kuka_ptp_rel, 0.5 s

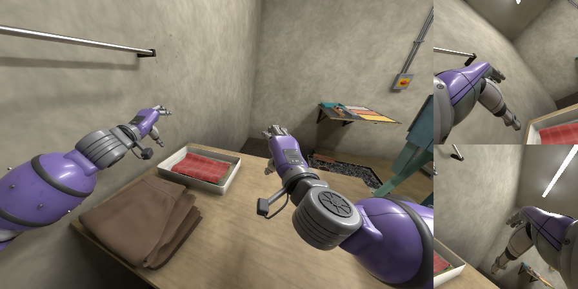R joints 99 49 -74 131 -18 -72 83, 590 -90 241, 86 10 -50, 49 6 87, 96, tips 15 -12 123, 21 104 125, 4 106 125, -13 107 121. L joints 77 55 -31 113 12 -42 51, 667 253 273, 82 -7 -57, -57 5 -82, 96, tips 15 12 123, 21 -105 124, 4 -106 125, -13 -107 122. Torso joints 333. Base. Head 7 26. Camera 203 11 445, 89 11 -44, 12 -99 0

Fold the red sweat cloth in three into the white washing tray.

R: PTP_REL {A1 -0.01, A2 -0.06, A3 -0.02, A4 -0.22, A5 0.01, A6 0.15, A7 0.05}
L: PTP_REL {A1 0.08, A2 -0.13, A3 -0.10, A4 -0.24, A5 0.01, A6 0.10, A7 -0.09}
SET_base({forward -136.1, left 0.0, turn_left 0.00})
